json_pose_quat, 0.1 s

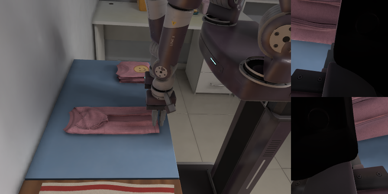R 293 -45 835, 0 1 -100, 100 0 0, 30. L 293 71 834, -1 0 -100, -100 -1 1, 15. Base. Camera 410 660 1391, -9 -79 -60, -100 5 7
{"right": {"position": [0.293, -0.045, 0.835], "rotation": [0.001, -0.707, -0.708, -0.003], "gripper": 0.030}, "left": {"position": [0.293, 0.071, 0.834], "rotation": [0.003, 0.711, -0.703, -0.004], "gripper": 0.015}, "base": [0.000, 0.000, 0.000]}

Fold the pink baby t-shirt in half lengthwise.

{"right": {"position": [0.293, -0.046, 0.835]}}
